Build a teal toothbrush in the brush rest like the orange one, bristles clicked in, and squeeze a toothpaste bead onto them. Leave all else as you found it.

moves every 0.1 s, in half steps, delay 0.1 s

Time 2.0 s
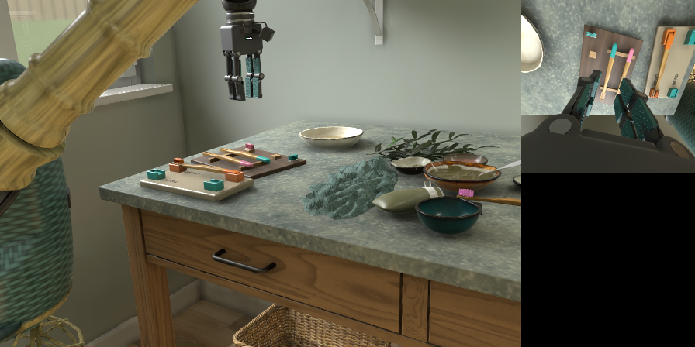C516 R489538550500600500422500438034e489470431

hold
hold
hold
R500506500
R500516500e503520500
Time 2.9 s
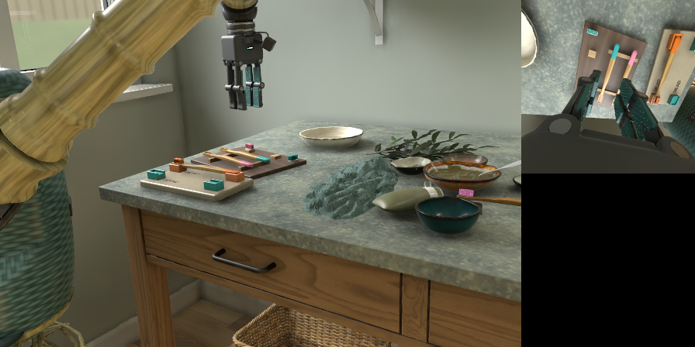C516 R489546550500600500424500435034e490480431

R500542500e500540500
R500540500e500538500
R500536500e500538500
R500536500e500538500
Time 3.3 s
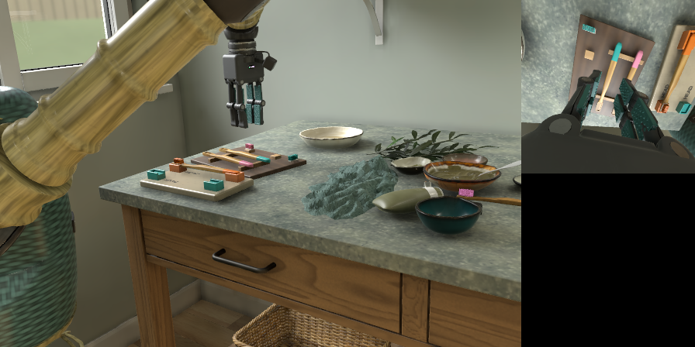C516 R489555550500600500424500435034e490487431

R500536500e500538500
R499534502e497536500
R499524502e497536500
R500512500
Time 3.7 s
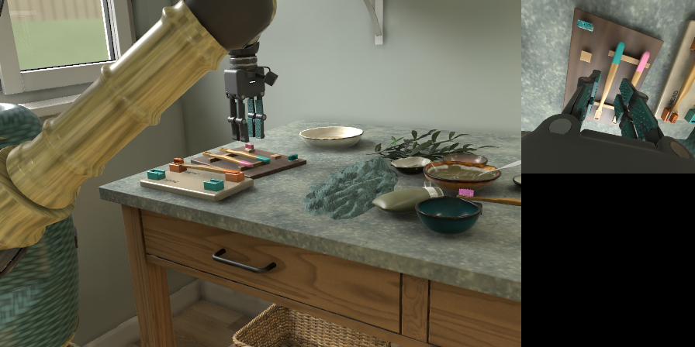C516 R489563551500600500424500435034e490495431

hold
hold
hold
hold
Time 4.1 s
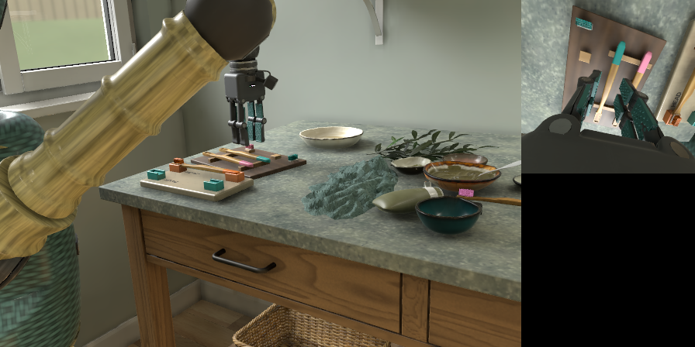C516 R489564550500600500424500435034e489498431

R496522499
R493542499
R496544499
R497532500e510516501
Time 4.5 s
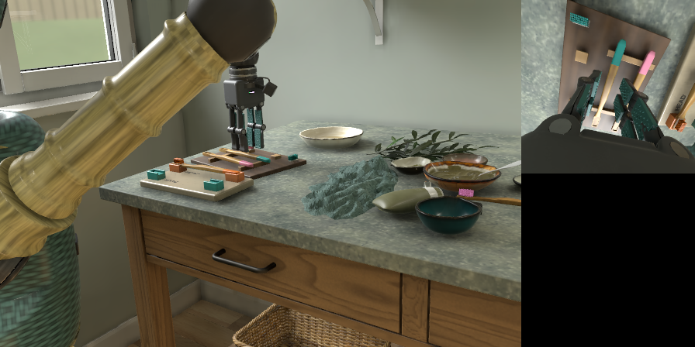C516 R488569550500600500424500435034e490499431

R497518500e507512501
hold
hold
R500500500500500500466
